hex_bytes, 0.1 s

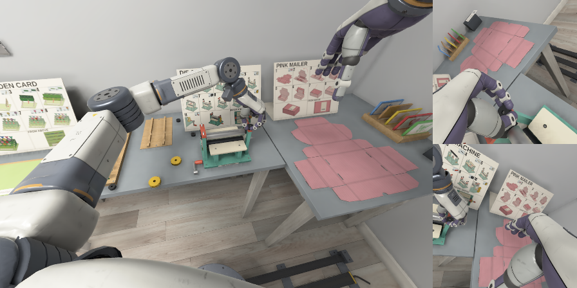R 232 133 308, 0 100 0, 23 0 97, 96, tips 15 -12 123, 21 106 124, 4 106 125, -13 107 122, -28 104 102. L 131 373 448, 1 100 0, -99 1 17, 10, tips 20 -34 123, 22 -52 121, 5 -66 126, -10 -43 56, -22 -41 51. Base. Camera 539, 0 72 69, 100 0 0

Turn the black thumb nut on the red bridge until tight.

8008008008008008000008008008008008008008008008008008008008008008008008008008008008007FE7EE85080680877680B8087E280080080882280680881B800800800
